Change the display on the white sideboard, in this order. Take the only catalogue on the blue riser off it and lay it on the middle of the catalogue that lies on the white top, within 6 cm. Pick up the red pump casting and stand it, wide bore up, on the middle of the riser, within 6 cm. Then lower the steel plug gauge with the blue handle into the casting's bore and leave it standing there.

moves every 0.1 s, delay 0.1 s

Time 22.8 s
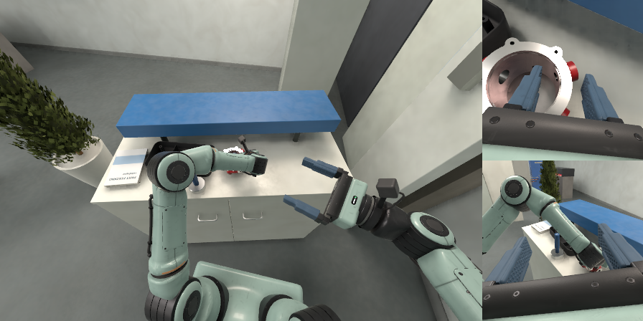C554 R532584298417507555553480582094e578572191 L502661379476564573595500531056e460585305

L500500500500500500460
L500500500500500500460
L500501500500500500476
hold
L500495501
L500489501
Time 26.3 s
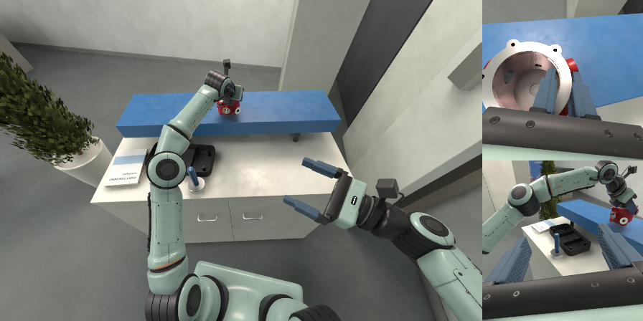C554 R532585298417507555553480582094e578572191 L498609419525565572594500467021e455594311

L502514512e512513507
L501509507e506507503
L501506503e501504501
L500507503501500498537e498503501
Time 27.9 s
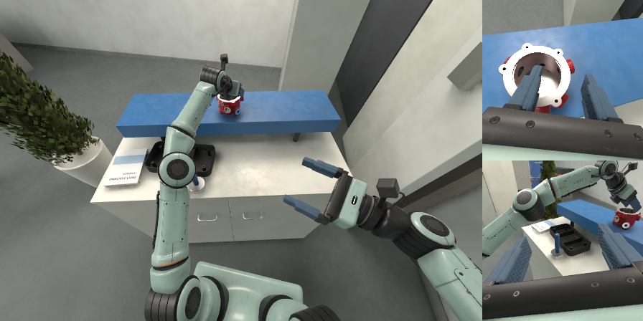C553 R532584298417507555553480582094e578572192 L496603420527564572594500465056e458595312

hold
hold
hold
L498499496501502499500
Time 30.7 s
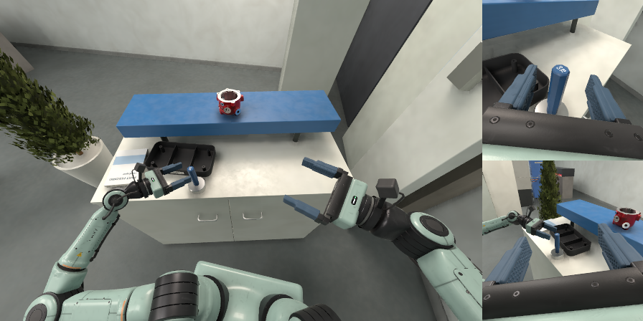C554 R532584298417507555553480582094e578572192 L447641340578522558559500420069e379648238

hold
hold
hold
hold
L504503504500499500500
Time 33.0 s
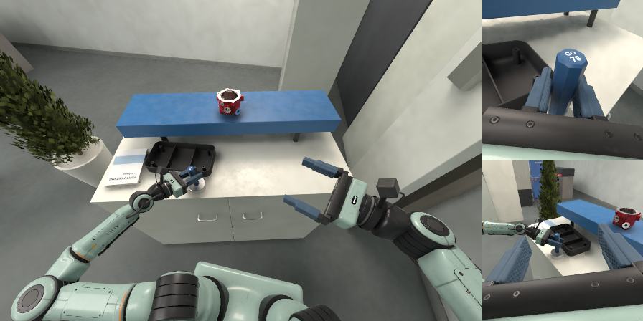C554 R532584298417507555553480582094e578572191 L457653349570525567569500428032e379638244

L500472500
L499478499
hold
hold
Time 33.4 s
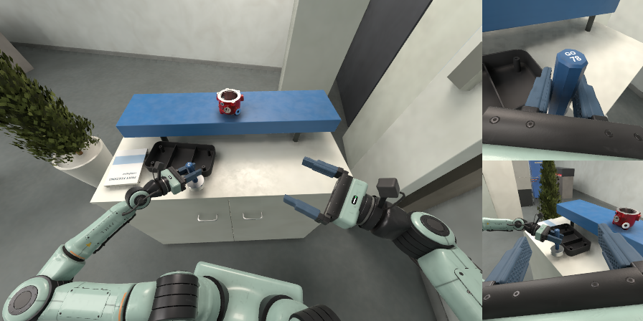C554 R532584298417507555553480582094e578572191 L457646349570525567569499428032e379633244

hold
hold
L501489500
L501478501
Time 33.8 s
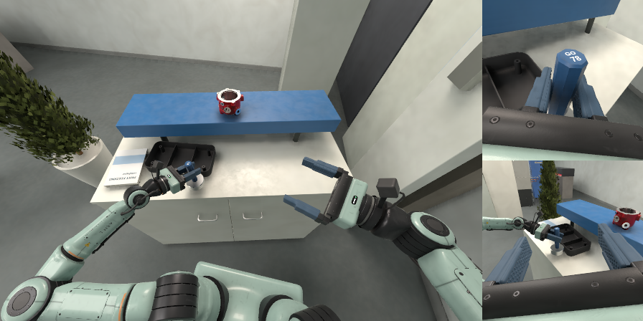C554 R532584298417507555553480582094e578572191 L457645349570524567569499428032e379633244

L502461505
L504450510500499501500
L508442520501498500500e509455521
L512442529501497500500
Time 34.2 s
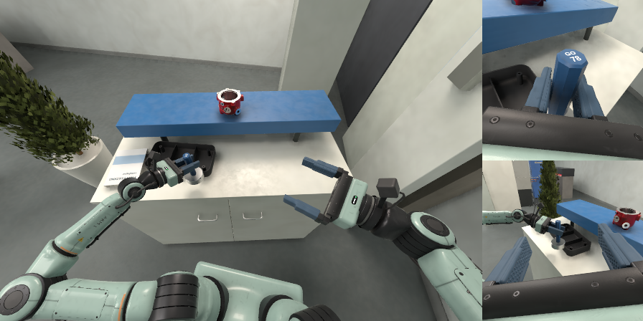C554 R532584298417507555553480582094e579572191 L458632351570525567569499428032e379627246

L515444538501496500500
L517447542501496500500
L518448544501496500500
L518449544501496500500
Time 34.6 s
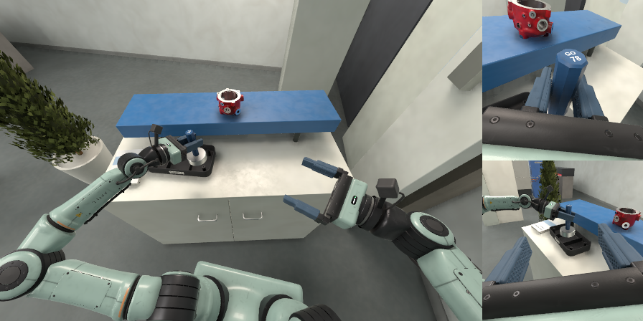C554 R532584298417507555553480582094e578572191 L463614364567525570572500431032e384611257

L518449545500495500500
L518450546500495500500e534464537
L518453548500494500500e538466538
L519456550501493500500e541471539
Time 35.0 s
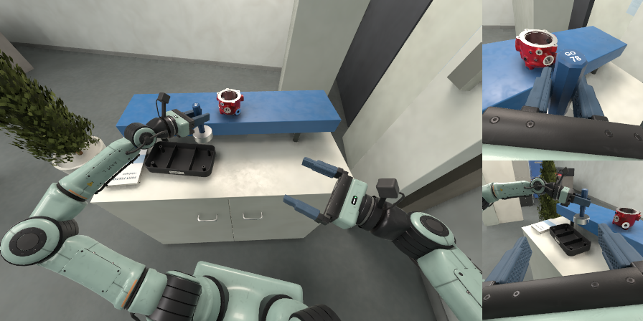C554 R532584298417507555553480582094e578572191 L470598380564525573575500434032e394598271

L520461553501492500500e545475541
L522466556501491500500e550480542
L523474558500490500500e553486544
L524480560500489500500e557493545
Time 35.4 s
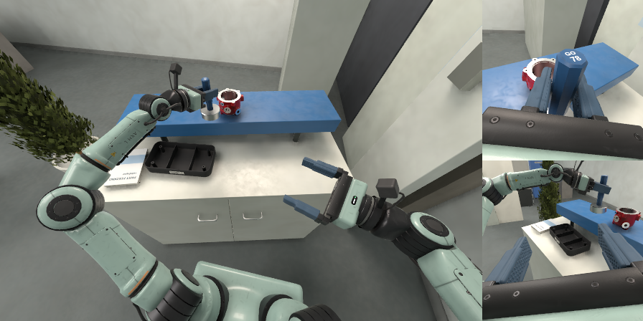C554 R532584298417507555553480582094e578572191 L477586398557524578581500441032e409590285

L525488561500488500500
L525493561501487500500
L525498557500488501500
L523500551500489501500
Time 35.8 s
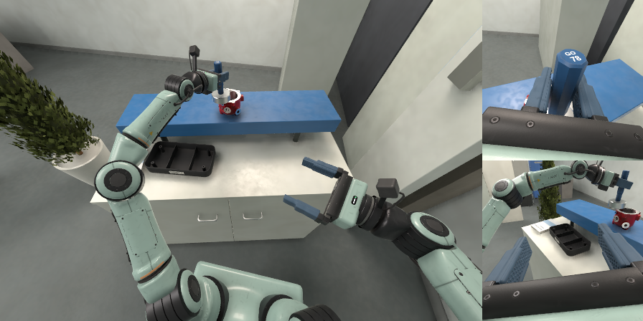C554 R532584298417507555553480582094e578572191 L486583420547524585588499452032e429590301

L517506537500492501500
L511510524
L504508511501497501500
L500503504
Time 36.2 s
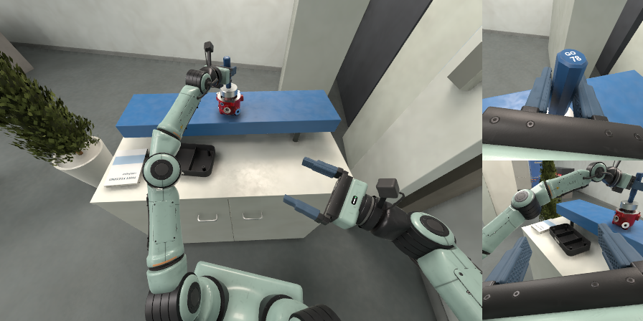C554 R532584298417507555553480582094e578572191 L492585432539524589591500460032e448597312

hold
hold
L500498498500500500500
hold
hold
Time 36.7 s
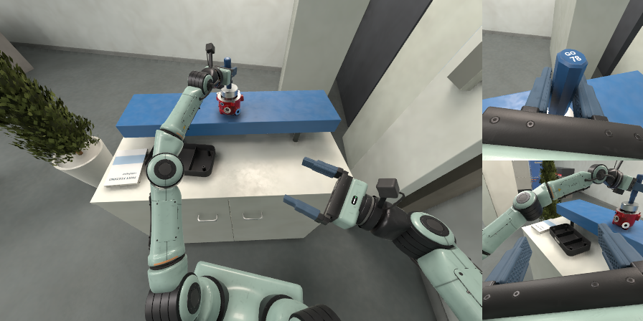C554 R532584298417507555553480582094e578572191 L492586433538524589592500460032e450598313

hold
hold
hold
L500496498
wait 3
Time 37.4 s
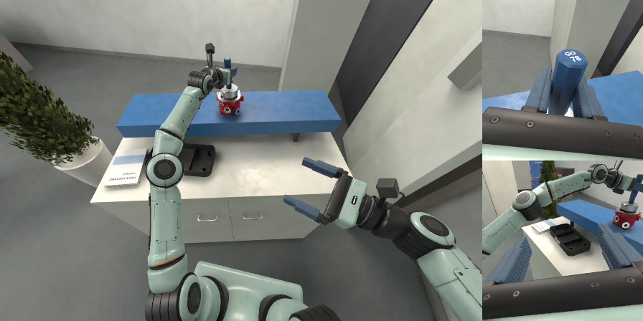C554 R532584298417507555553480582094e578572191 L492586433538524589592500460032e450598313

hold
L499500498
L498504497
L498506497
L498506498
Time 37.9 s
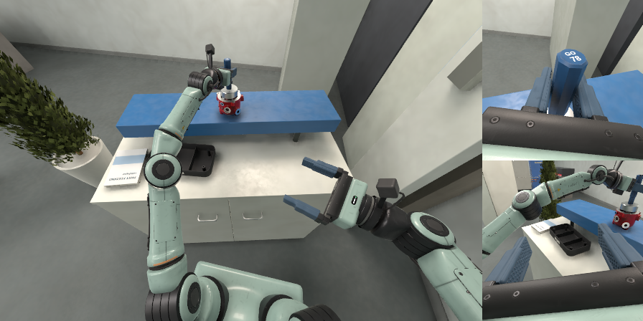C554 R532584298417507555553480582094e578572191 L492587433538524589592500461032e449598313

L500505498
L500505498
hold
hold
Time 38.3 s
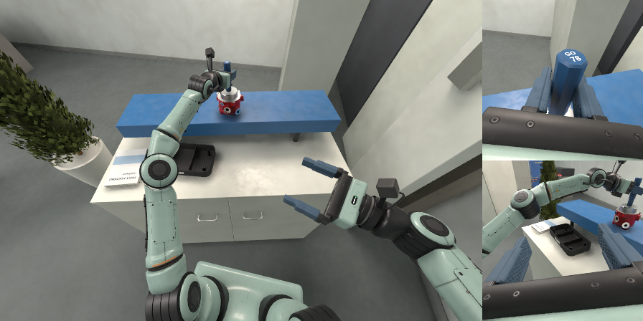C554 R532584298417507555553480582094e578572191 L492590433538524589592500460032e446598312

hold
hold
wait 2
L500501498
L500506498
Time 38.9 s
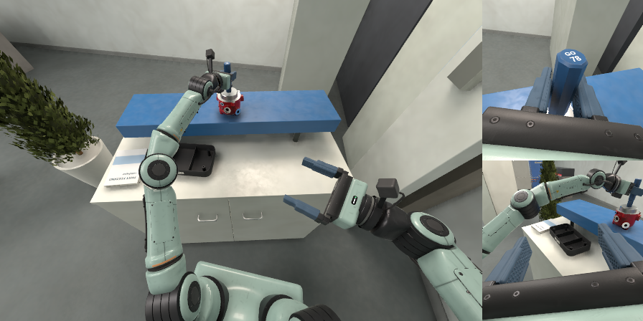C554 R532584298417507555553480582094e578572191 L492590433538524589592500460032e446598312

L500511499
L500514499
L500517498
L500520498
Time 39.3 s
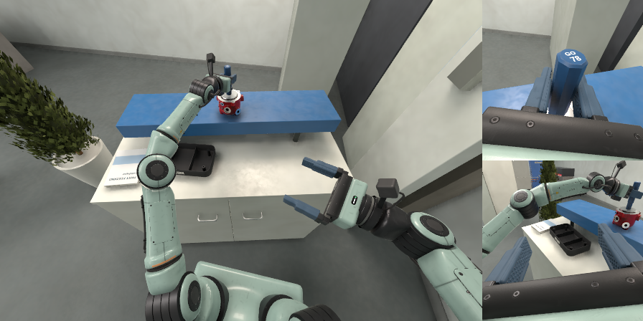C554 R532584298417507555553480582094e578572191 L492594433538524589592500460032e444598312

L500525499
L500531500
L500516499
L500508499500500500533
